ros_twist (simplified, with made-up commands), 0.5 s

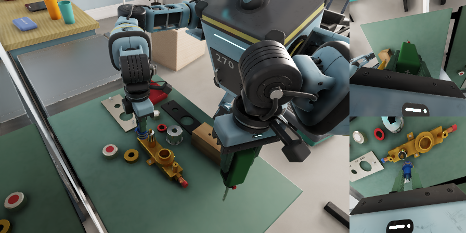R 535 2 995, 0 -1 -100, 17 99 -1, 19. L 499 327 1137, -1 0 -100, 93 -37 -1, 42. Base. Camera 767 456 1517, -45 -56 -69, -79 61 2

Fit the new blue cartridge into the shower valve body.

right_twist: {linear: {x: -0.061, y: 0.136, z: -0.052}, angular: {x: 0.00, y: -0.01, z: 0.00}}
right_gripper: {position: 0.010}
left_twist: {linear: {x: 0.000, y: 0.000, z: 0.000}, angular: {x: 0.00, y: 0.00, z: 0.00}}
left_gripper: {position: 0.030}
cmd_vel: {linear: {x: 0.000, y: 0.000}, angular: {z: 0.000}}
